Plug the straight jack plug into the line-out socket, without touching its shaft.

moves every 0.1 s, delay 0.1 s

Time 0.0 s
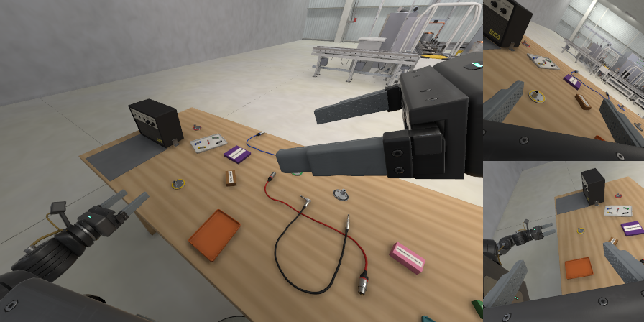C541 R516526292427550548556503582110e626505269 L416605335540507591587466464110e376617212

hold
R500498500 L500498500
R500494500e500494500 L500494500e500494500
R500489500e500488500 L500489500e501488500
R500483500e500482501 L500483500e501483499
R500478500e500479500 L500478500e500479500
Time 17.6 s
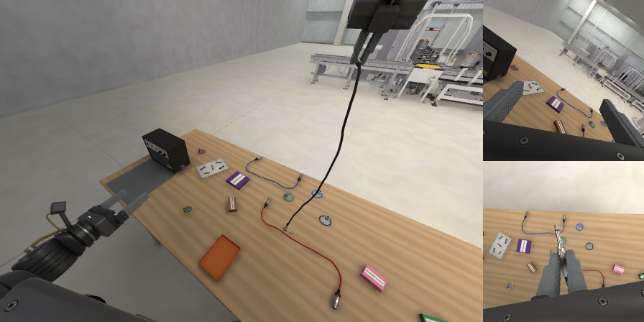C541 R572521371514591540594500467010e561486283 L416605335540507591587466464110e376617212

hold
hold
hold
hold
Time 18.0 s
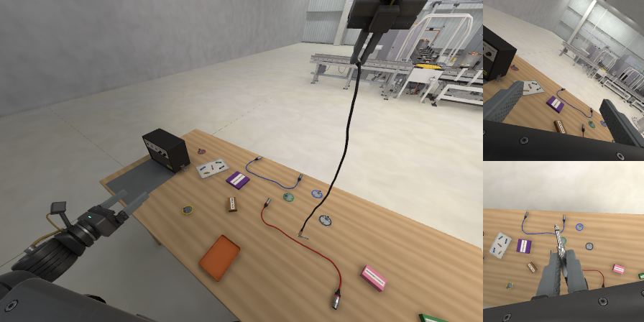C541 R572521371514591540594500467010e561486283 L416605335540507591587466464110e376617212

hold
hold
hold
hold
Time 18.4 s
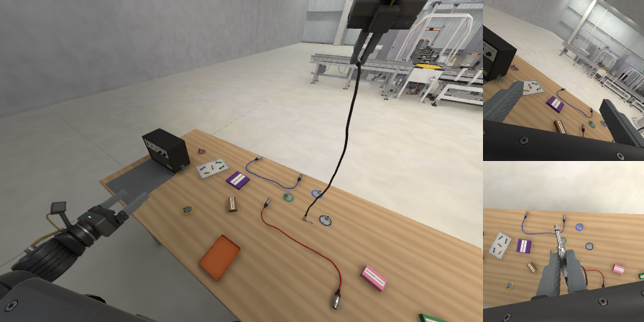C541 R572521371514591540594500467010e561486283 L416605335540507591587466464110e376617212

hold
hold
hold
hold
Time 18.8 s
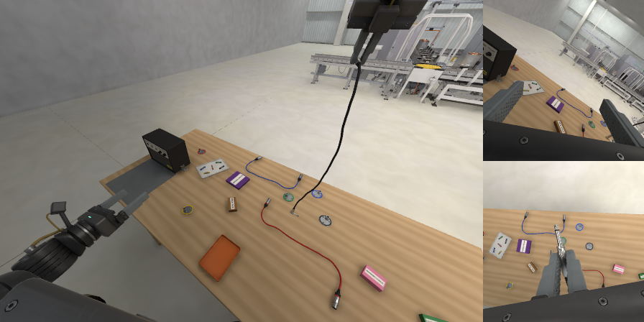C541 R572521371514591540594500467010e561486283 L416605335540507591587466464110e376617212

hold
hold
hold
hold
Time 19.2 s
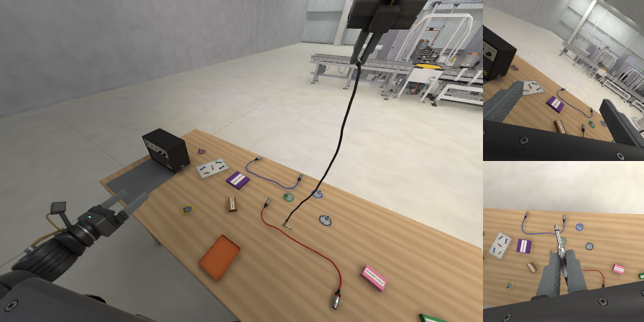C541 R572521371514591540594500467010e561486283 L416605335540507591587466464110e376617212

hold
hold
hold
hold
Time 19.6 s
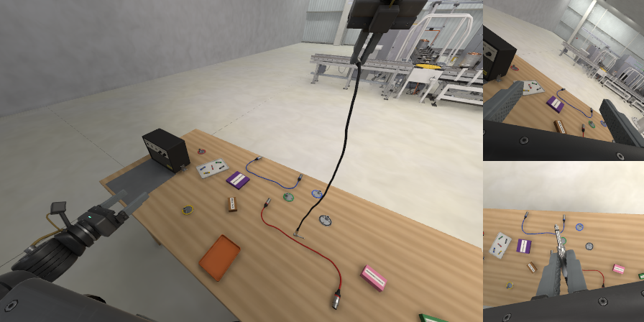C541 R572521371514591540594500467010e561486283 L416605335540507591587466464110e376617212

hold
hold
hold
hold
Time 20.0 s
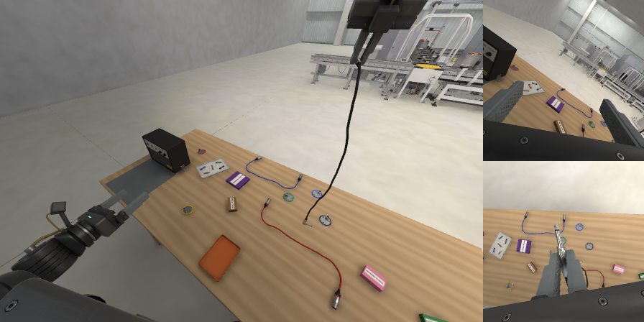C541 R572521371514591540594500467010e561486283 L416605335540507591587466464110e376617212

hold
hold
hold
hold
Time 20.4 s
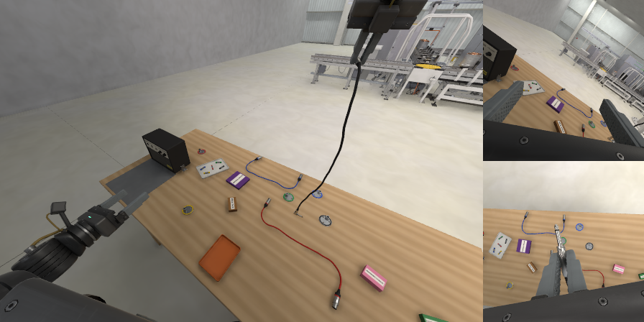C541 R572521371514591540594500467010e561486283 L416605335540507591587466464110e376617212

hold
hold
hold
hold
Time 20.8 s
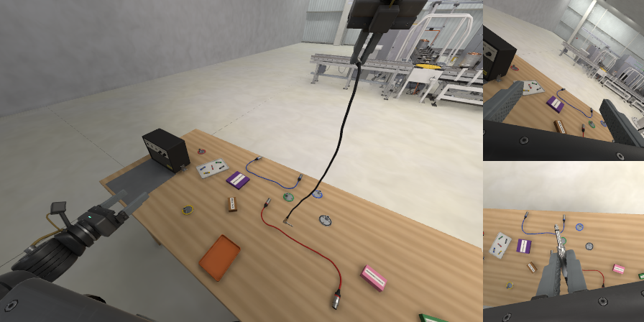C541 R572521371514591540594500467010e561486283 L416605335540507591587466464110e376617212

B499500502
B494500510
B487500522
R497498497 B480499535
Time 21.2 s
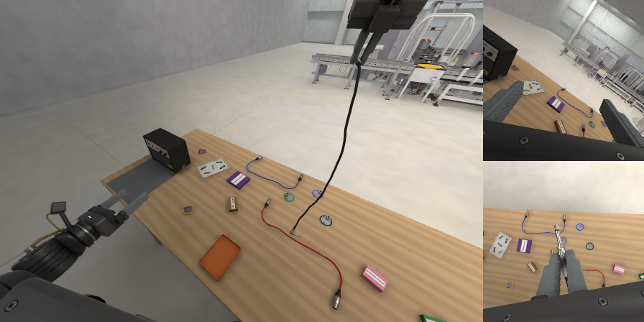C541 R572522371514591540594500467010e561486283 L416605335540507591587466464110e376617210

L497499495 B473499545
R495497495 L496499495 B467498554
R498498497 B462498562
B459497568
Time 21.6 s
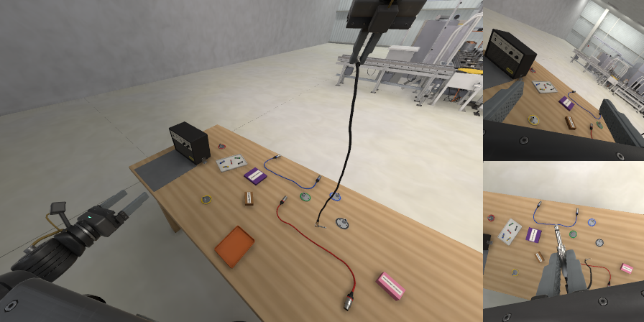C541 R571522371514591540594500467010e561486283 L416605334540507591587466464110e376617211

L501499499 B456497573
R501500499 B454497576
B454497576
B454497576
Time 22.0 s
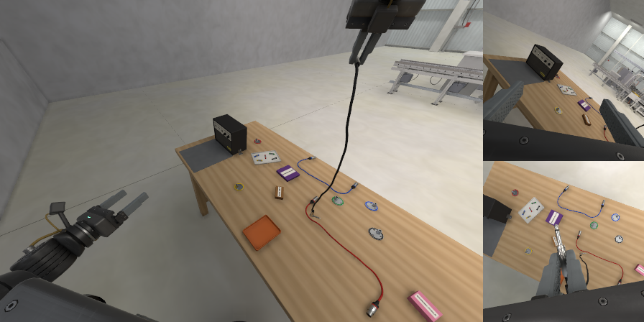C541 R571522372514591540594500467010e561487283 L415605334540507591587466464110e376617211

B456497572
B460497567
B464498560
B469498550
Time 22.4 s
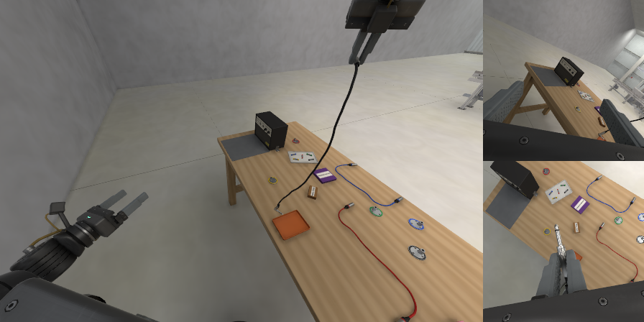C540 R571521372514591540594500467010e562487284 L416605335540507591587466464110e377617212

R504501502 L503500502 B475498541
R503501501 B482499530
B489499517
R503501502 L502500503 B496499508
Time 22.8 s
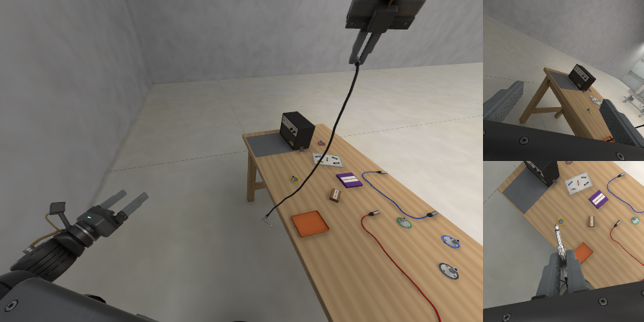C540 R571521372514591540594500467010e561487284 L416605335540507591587466464110e376617212

R504502502 L504500504 B504499508
L503501503 B513500517
R501502503 L501501502 B522500529
B530501541
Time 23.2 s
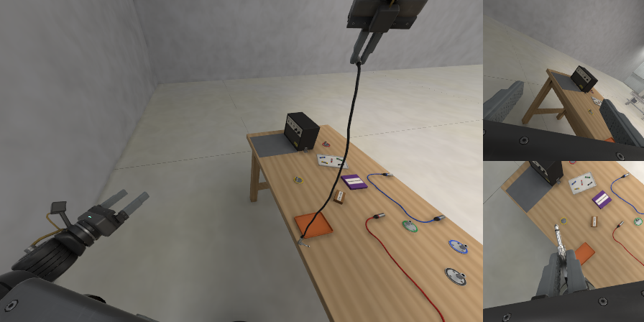C540 R572521371514590540594501467010e561486284 L416604335540507591587467464110e376617213

R496501505 B538501550
L498502502 B545502559
L499501502 B550503565
B556504573
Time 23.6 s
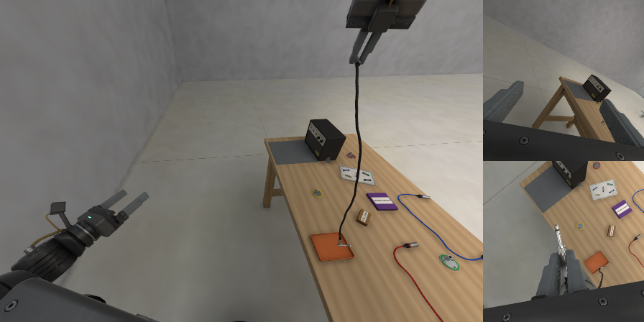C540 R571521372514591540594500467010e561487284 L416605335540507591587466464110e376617212

R499500501 L499500500 B560504576
B563505579
B564505581
B564505580
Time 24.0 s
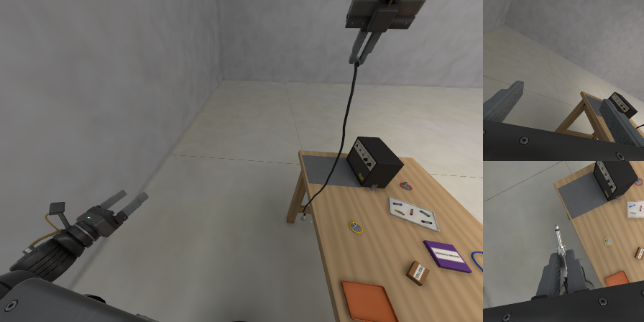C540 R571521372514591540594501467010e560487284 L415604334540507591587467464110e375617212

B564505579
B562505577
B558505572
B554504566
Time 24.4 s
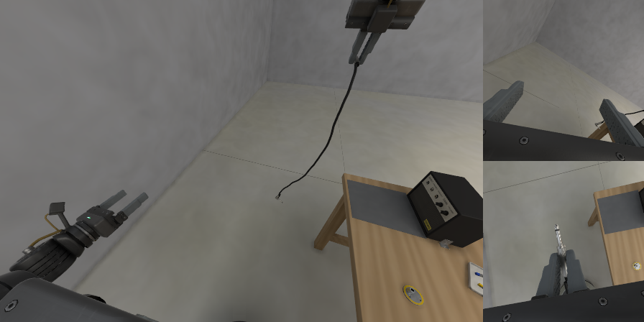C541 R571522372514591540594500467010e560487283 L415605334540507591587466464110e376617211

R499499498 B548503557
B542503550
L500499498 B535502542
B527502531
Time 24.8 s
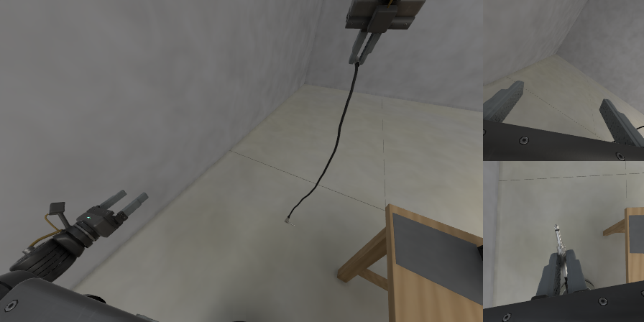C541 R571522371514591540594500467010e561487283 L415605334540507591587466464110e376617211

R501498496 L501499498 B518501521
B510501511
R502498495 L502498498 B505501501
B508501491
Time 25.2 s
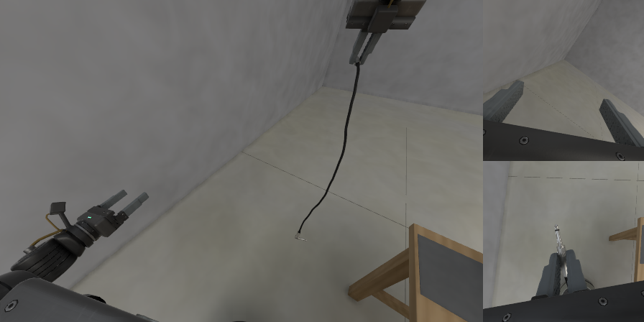C541 R571522371514591540594500467010e561487283 L416605334540507591587466464110e376617211

B517501479
R502502503 B528500466
R504504507 B538499452
L504502508 B546498442
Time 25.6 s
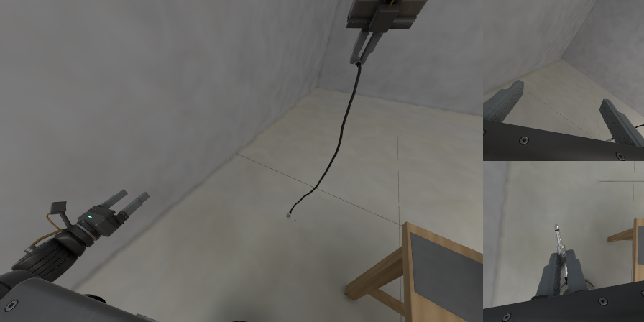C540 R572520371514590541594500467010e562487286 L416604335540506591587466464110e377617214

B552498434
R504501499 B558497427
B562496421
B565495419
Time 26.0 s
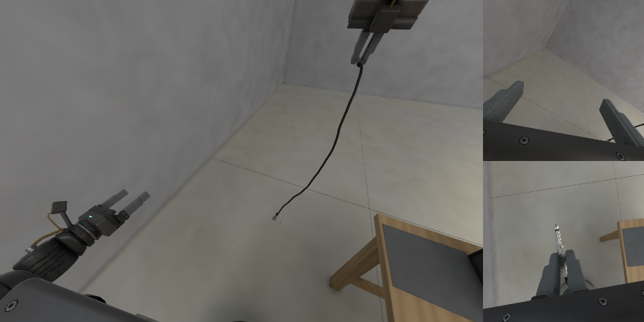C541 R572521371514591540594500467010e562486283 L416605335540507591587466464110e377617212

L502500501 B567494417
R503502503 B566494420
B566494422
B563495427
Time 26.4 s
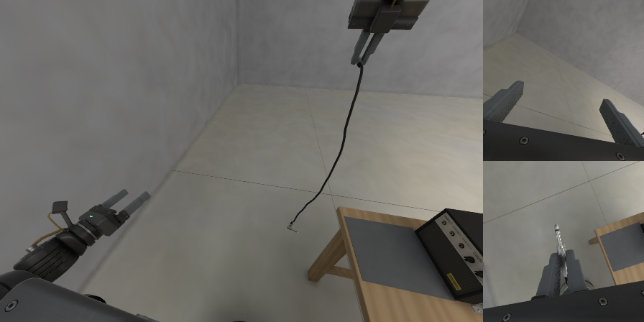C541 R572522371514591540594500467010e563486282 L417605335540507591587466464110e377618212

B556496434
L500498495 B551496441
B544497449
B536497460
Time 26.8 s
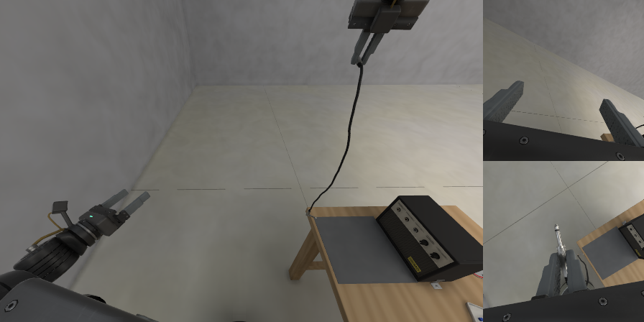C541 R572522371514591540594500467010e562486282 L416605335540507591587466464110e376617212

R498498497 L498499497 B527498470
R498498497 B517498483
R496498496 L497499496 B508499494
L497499495
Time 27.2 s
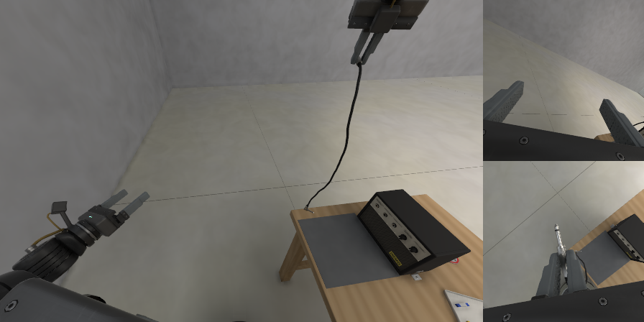C541 R572522371513591540594500467010e561486282 L416605335540507591587466464110e375617211

hold
hold
hold
hold
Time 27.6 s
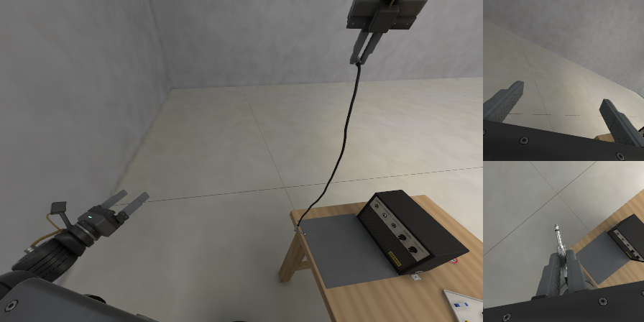C540 R572521371514590540594500467010e562486284 L416605335540507591587466464110e377617213

hold
hold
hold
hold
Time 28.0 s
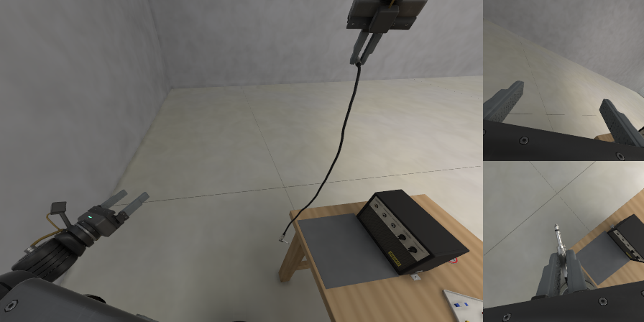C541 R572522371514591540594500467010e561486283 L416605335540507591587466464110e376617212

hold
B500500500
hold
hold
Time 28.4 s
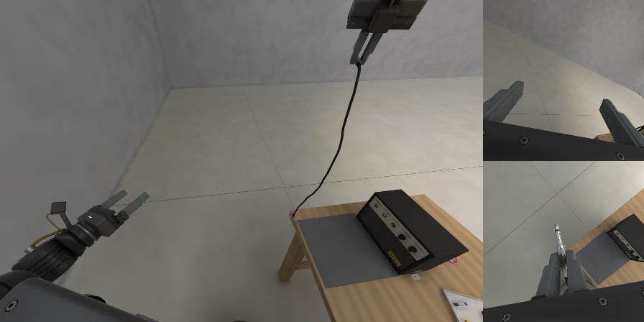C541 R572521371514591540594500467010e562486283 L416605335540507591587466464110e376617212

hold
hold
hold
hold
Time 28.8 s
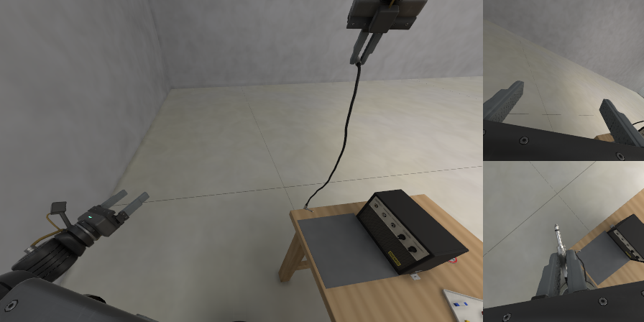C540 R572521371514591540594500467010e562486284 L416605335540507591587466464110e376617212

hold
hold
hold
hold
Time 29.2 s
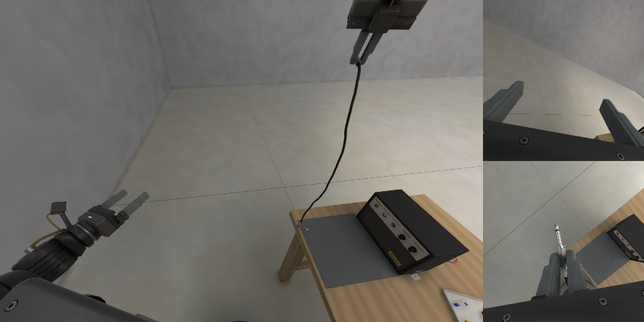C541 R572522371514591540594500467010e561486283 L416605335540507591587466464110e376617212

hold
hold
hold
hold
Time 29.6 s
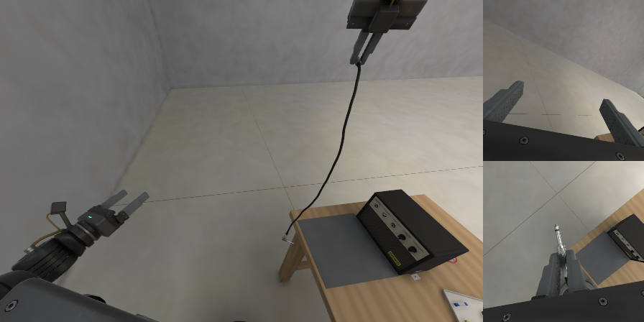C541 R572521371514591540594500467010e562486283 L416605335540507591587466464110e376617212

hold
hold
hold
hold
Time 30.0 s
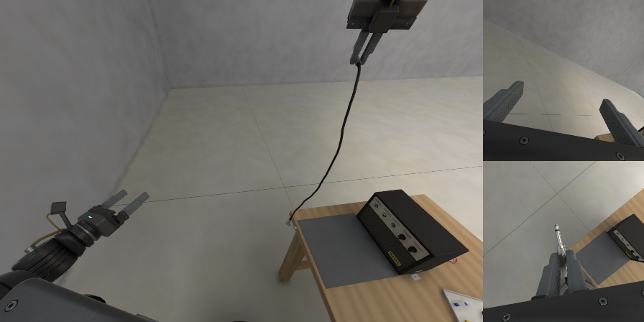C541 R572521371514591540594500467010e561486283 L416605335540507591587466464110e376617212

hold
hold
hold
hold
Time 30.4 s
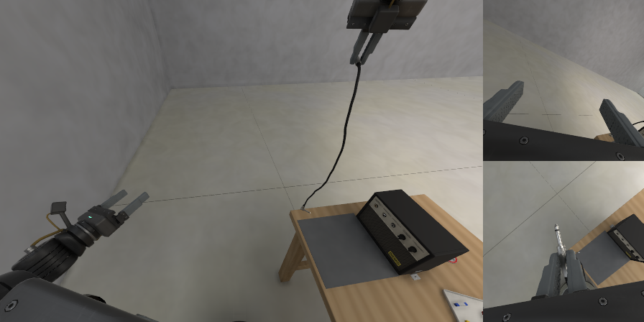C541 R572521371514591540594500467010e561486283 L416605335540507591587466464110e376617212

hold
hold
hold
hold
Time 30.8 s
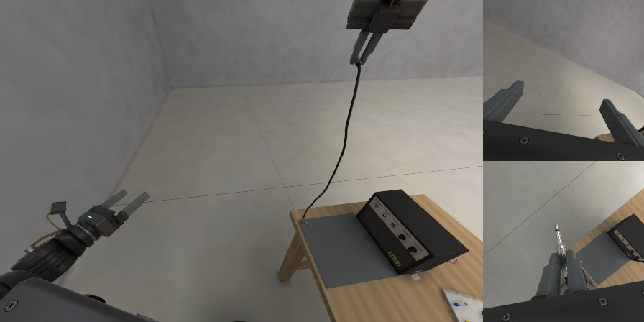C541 R572521371514591540594500467010e562486283 L416605335540507591587466464110e376617212

hold
hold
hold
hold
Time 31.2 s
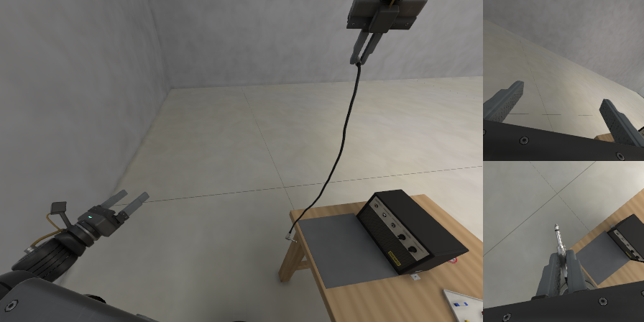C541 R572521371514591540594500467010e562486283 L416605335540507591587466464110e376617212

hold
hold
hold
hold
